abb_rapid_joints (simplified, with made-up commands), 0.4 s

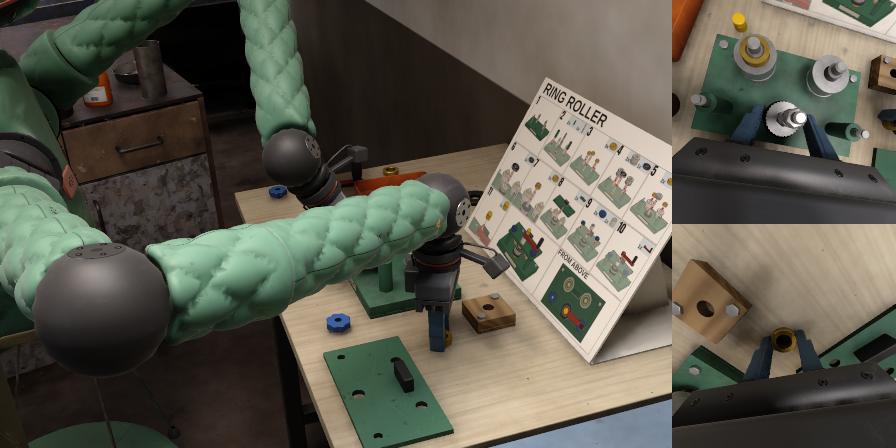R joints -41 106 34 115 97 -78 -113, 635 -521 13, 0 0 -100, -54 -84 0, 33. L joints 125 -9 -115 107 -96 64 115, 605 -305 58, 53 -2 -85, -3 -100 0, 56. Torso joints 455. Camera 255 -1399 700, 23 86 -46, 95 -30 -8
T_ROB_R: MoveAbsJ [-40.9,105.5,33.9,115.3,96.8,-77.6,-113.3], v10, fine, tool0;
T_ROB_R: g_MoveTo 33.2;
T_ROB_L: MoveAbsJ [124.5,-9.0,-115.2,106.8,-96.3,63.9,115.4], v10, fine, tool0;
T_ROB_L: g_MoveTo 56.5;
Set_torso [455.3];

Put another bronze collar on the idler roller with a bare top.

T_ROB_R: MoveAbsJ [-40.8,105.5,33.9,115.3,96.8,-77.6,-113.4], v10, fine, tool0;
T_ROB_R: g_MoveTo 23.4;
T_ROB_L: MoveAbsJ [125.1,-8.5,-114.5,106.8,-95.5,64.3,114.6], v20, fine, tool0;
